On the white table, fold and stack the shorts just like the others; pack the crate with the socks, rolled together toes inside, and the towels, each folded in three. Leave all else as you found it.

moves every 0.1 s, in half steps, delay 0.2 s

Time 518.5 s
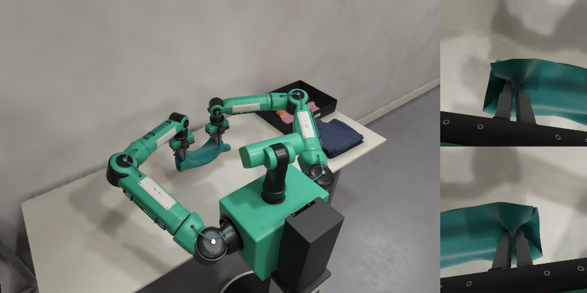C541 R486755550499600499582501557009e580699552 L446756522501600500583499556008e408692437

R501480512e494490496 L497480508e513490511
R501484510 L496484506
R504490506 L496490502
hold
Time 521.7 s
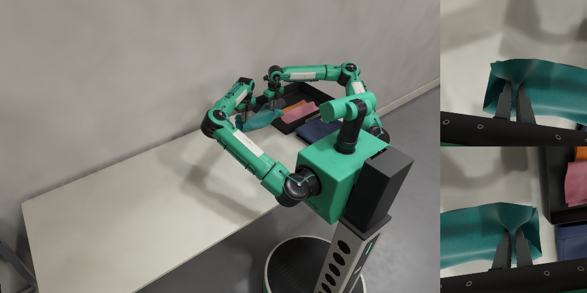C541 R564748616499600500582501557009e656696610 L526749588500600501582499557008e488689499

B504426500
B503427500
B503429500
B503432500
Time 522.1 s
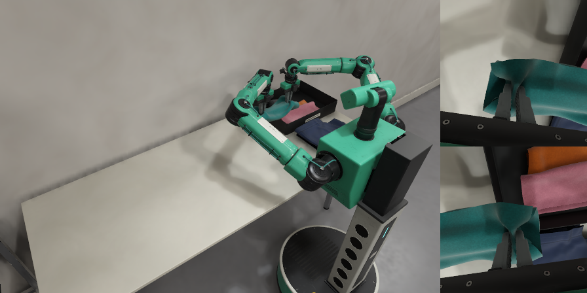C541 R592748638499600500582501557009e687696635 L554750610500600501582499557008e519689524

B503435500
B503439500
B503443500
B503447500
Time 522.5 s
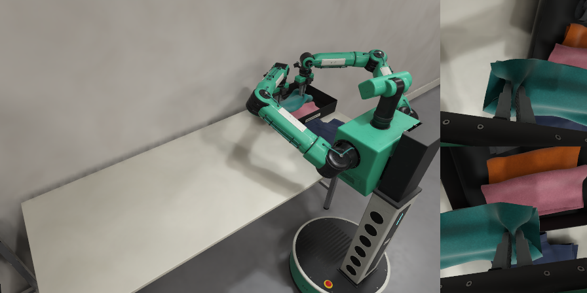C541 R612748653499600500582501557009e703696648 L573749625500600501582500557008e536689536

B502452500
B502457500
B502462500
B502467500
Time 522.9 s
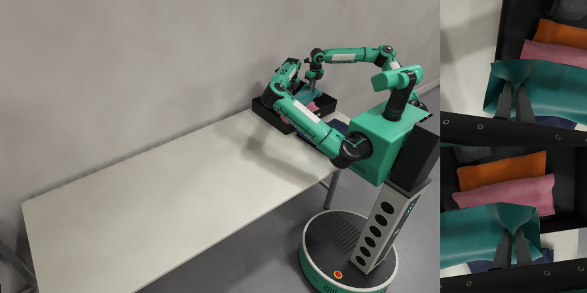C541 R629748666499600499582501557009e721696662 L590750639500600500582500557008e553689550

B501473500
B501479500
B500486500
B500492500
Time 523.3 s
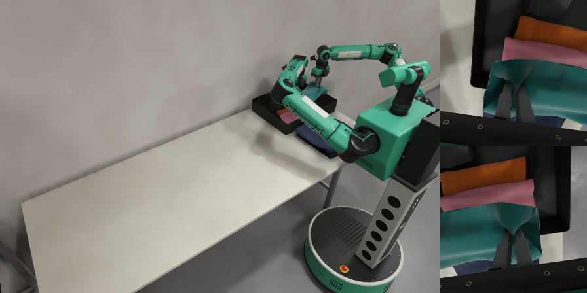C541 R640748675499600499582501557009e734696672 L601750647500600500582500557008e566689560

hold
hold
hold
hold
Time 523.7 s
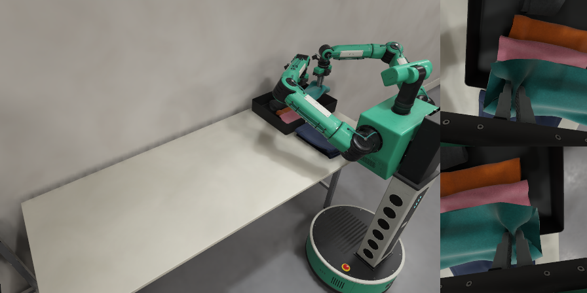C541 R641748676499600500582501557009e735696673 L603749648500600501582499557008e568689562

hold
R502504500500500500500 L500504498500500500500
R502510500 L500510500
R502516502502498498500 L498516500
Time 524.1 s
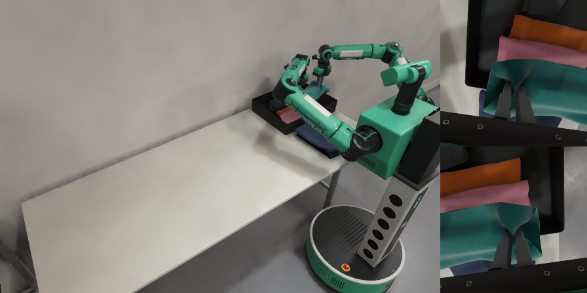C541 R641749676499600499582501557009e736696673 L603750648501600501582499557008e568689562

R504520504 L498520500498498502500
R504526504 L496526502
R504532506 L496532502
R502540506 L498540502
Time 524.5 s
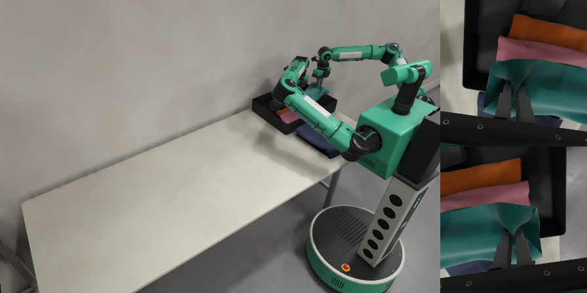C541 R641753677499600500582501558009e735698674 L603754649501600500582499558008e567691563

R502546504 L498546502
R502550504 L496550504e501522514
R502552506 L496552504
R504548504 L498550502500500502500
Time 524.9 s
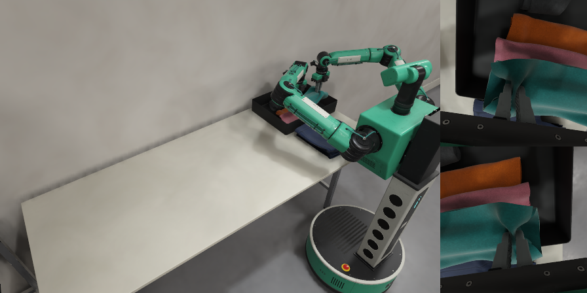C541 R641762678499600500582501558009e735702675 L602763650501600500582499558008e567695565

R504546502e492516503 L498544500
R502540500 L498540498
R502534500 L496536498
R502532500 L496534498
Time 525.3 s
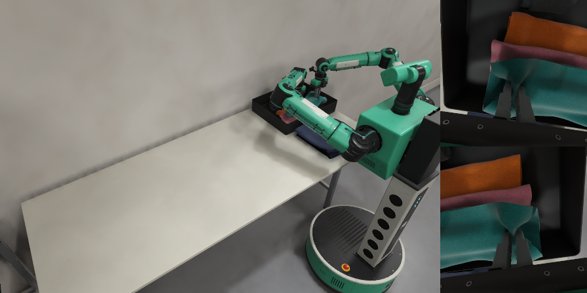C541 R641770679499600500582501558009e735705676 L602771651500600500582500557008e567699566

R502532500 L498532498
R502532500 L498530498
R502530498 L496528496e501514508
R502528498 L496528496e503510508
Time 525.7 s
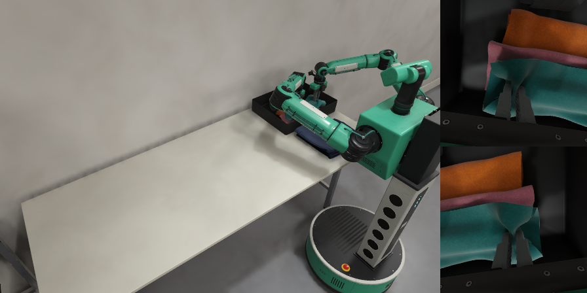C541 R641778679499600500582501558009e734709677 L602779652500600500582500557008e566703568

R502526498 L498528496
R502524498 L498526498
R502524498 L498524498
R502524498 L498522498
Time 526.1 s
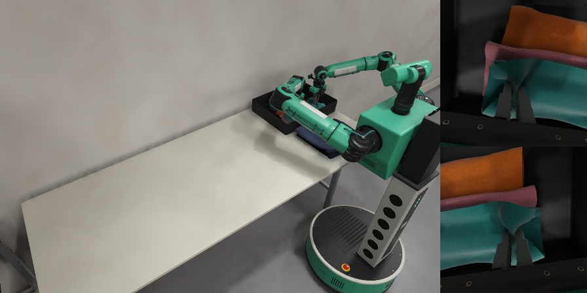C541 R641783679499600500582501558009e733712677 L602785652500600500582500557008e566705569

R502522498 L498522496
R502520498 L498520496
R502518498 L498518498
R502518498 L498516498
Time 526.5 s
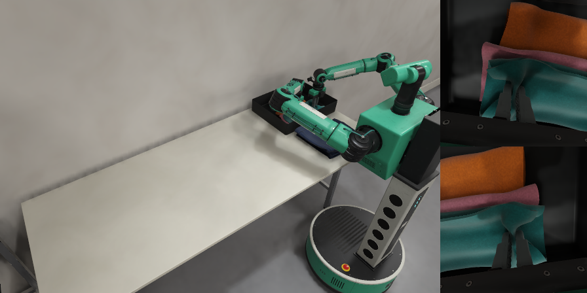C541 R641788679499600500582501558009e733714677 L602789652500600500582500557008e566708570

R502516498 L500516498
hold
R500504500
hold
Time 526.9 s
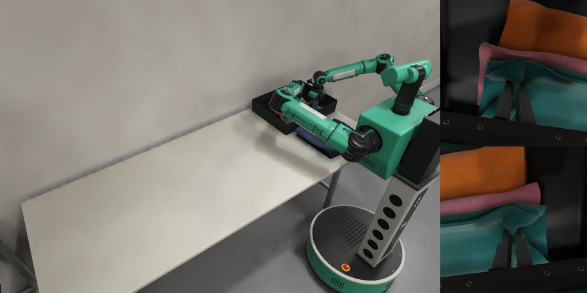C541 R641791679500600500582500558009e733715678 L602792652500600500582500557008e566709570

hold
R502500498500500500510 L498502498500500500510
hold
R502502500500500500505
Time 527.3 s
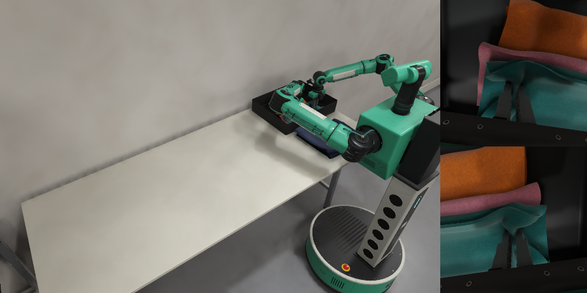C541 R641791679500600500582500558009e732716678 L602792652500600500582500557008e566709570

R502502500 L498500496500500500497
R506500500500500500506 L496498494500500500504
R508498503 L494498494
R508498503500500500506 L494498494500500500507
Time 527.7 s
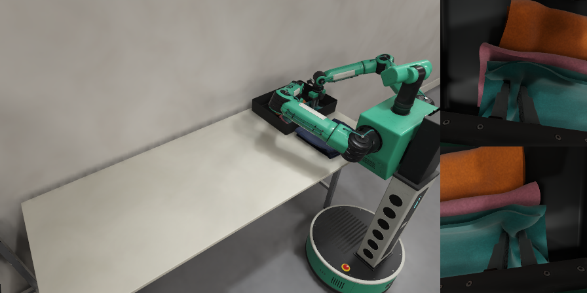C541 R641791679500600500582501557023e733716678 L602792651500600500582500557022e566710570

R506500502 L494500494
R506500502500500500507 L493500492500500500506
R508498503 L493498492
R508498503502500500506 L494498494500500500506
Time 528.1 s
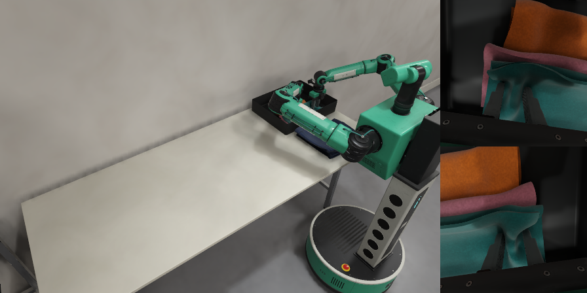C541 R642792680500600499582501557036e734716678 L600793650500600500582500557035e565710569

R508498503 L494498494
R508498503500500498506 L494498494500500500506
R508498504 L494498494
R506498502500500500506 L494498494500500502507
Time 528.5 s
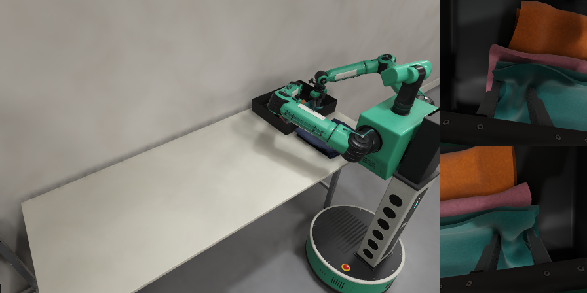C541 R644791681500600500582500557048e736716678 L599792649500600500582500557047e564710567

R506498502 L492498494
R506498502 L494498494
hold
L498500496
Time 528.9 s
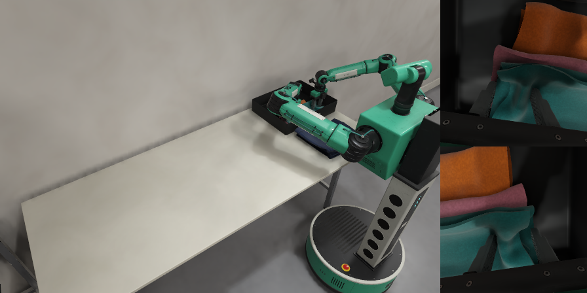C541 R645791682500600500582500557054e737716678 L598792649500600500582500557054e563710567

hold
hold
R502490498 L500488498e504492502
R502480498 L500478498e504488500
R502474498 L500474498e502488498
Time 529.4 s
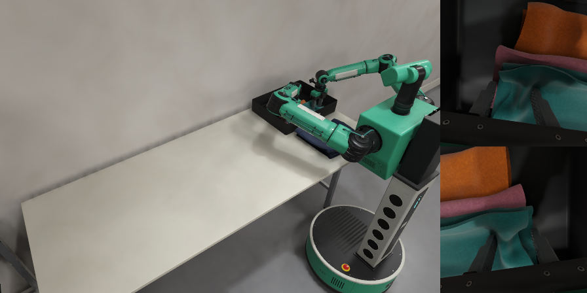C541 R645791682500600500582500557054e737716678 L597792648500600500582500557054e563710566

R502474498 L500474496
R500474498 L500474498
R500474498 L500474498
R500474498 L502474498
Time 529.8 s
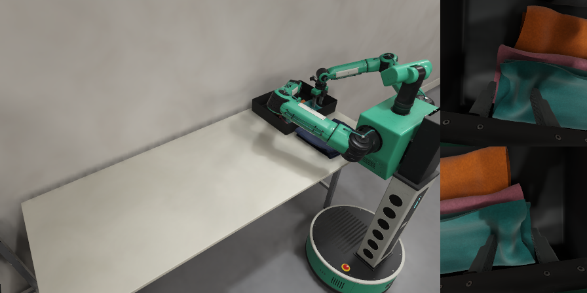C541 R646786682500600500582500557054e738714678 L597787648500600500582500557054e563706565

R500474498e494488498 L502474498
R500484498e494490498
R500492498 L500492498
hold
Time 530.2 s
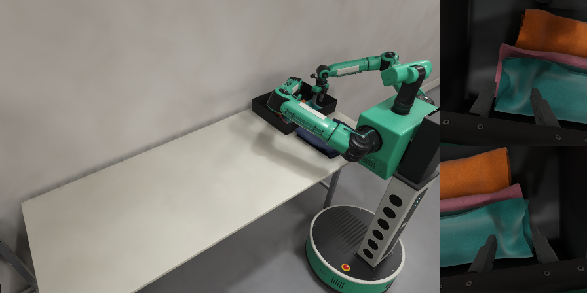C541 R645782682500600500582500557054e738712677 L597783648500600500582500557054e563704565

hold
R498504494500500500495 L510504503500500498493
R495508488500500500490 L520510505500500498486
R493512488 L522512507
